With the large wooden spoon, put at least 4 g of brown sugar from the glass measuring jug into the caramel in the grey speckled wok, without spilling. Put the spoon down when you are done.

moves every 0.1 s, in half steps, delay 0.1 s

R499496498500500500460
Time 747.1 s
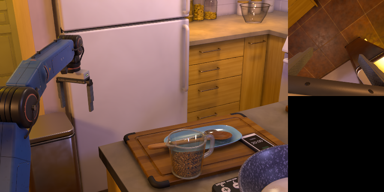C522 R422660606500600500406500535128

R506492494501498497460
R517488485503492493460
R538478470507484484460
R562464456509474476466
R581450440510466466500
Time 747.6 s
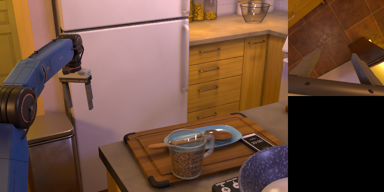C522 R429657601508600504404507527088

R593442430509460460500
R598434422505456455500
R597430421502456452500
R593428418498456450500
R589430416492458449500
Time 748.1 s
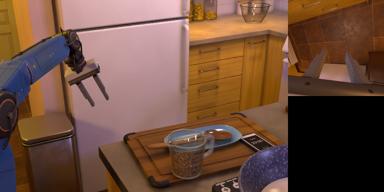C522 R454641582540590519410542490053

R582434411488458449500
R575438408484460449500
R569442405481462449500
R563450404475464447500
R557458401470466450500
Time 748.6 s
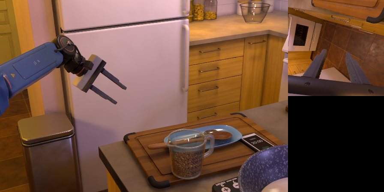C522 R476626558568567529449572454053

R550468400467470452500
R543476397464472452500
R538484396461474454500
R534492393457478456500
R530502391454480458500
